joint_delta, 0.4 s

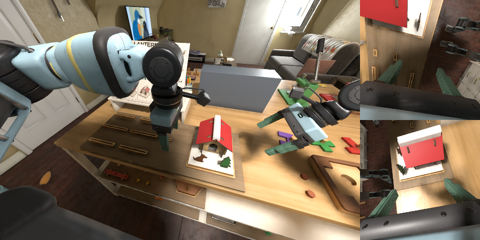R joints 127 53 -92 97 120 -69 -50, 537 -188 956, 0 57 -82, 100 -1 -1, 110. L joints 137 33 -91 113 106 -92 -10, 439 113 985, 0 0 -100, -100 0 0, 80. Torso joints 359. Base. Head 15 42. Camera 212 22 1266, 72 19 -67, 26 -97 0

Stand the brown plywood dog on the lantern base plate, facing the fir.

done
